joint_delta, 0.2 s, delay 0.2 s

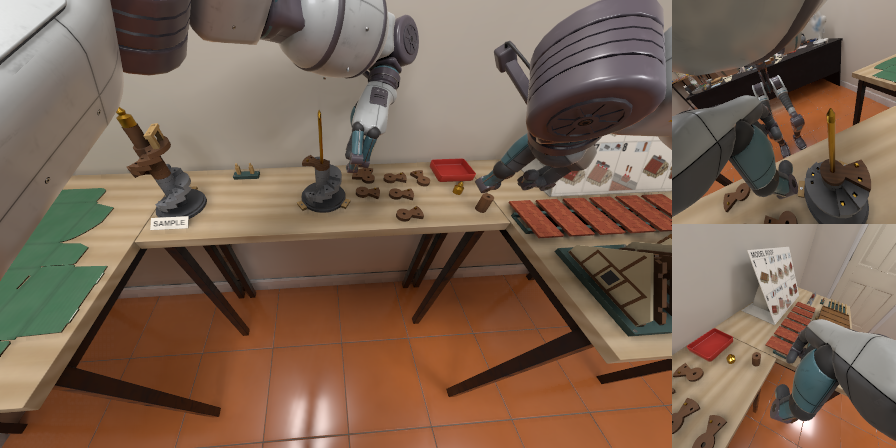R joints 158 68 -113 140 -108 110 -26, 578 -342 163, 31 6 -95, 12 -99 -2, 27, tips 24 25 133, 25 91 135, 9 55 93. L joints 146 -2 -122 61 148 -114 -126, 707 -66 138, -9 29 -95, 99 -8 -11, 26, tips 24 -26 134, 25 -91 135, 9 -54 93. Torso joints 284. Base. Camera 256 -5 432, 68 -4 -73, -6 -100 0

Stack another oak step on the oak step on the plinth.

R501500501500501501500501t500500500i500500500m500500500 L465551582522527558698499t500500500i500500500m500501500 T499 B500500500
